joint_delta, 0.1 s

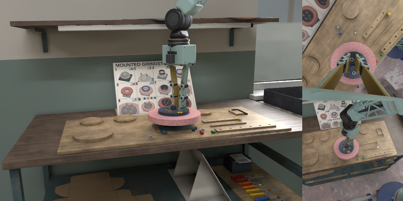R joints -40 34 103 0 43 101, 610 477 118, 0 0 -100, -87 -49 0, 21. Torso joints 25. Base. Camera -508 852 381, 95 -21 -21, -23 -97 -3

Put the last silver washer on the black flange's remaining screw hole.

R512478522500500516500 B500500500
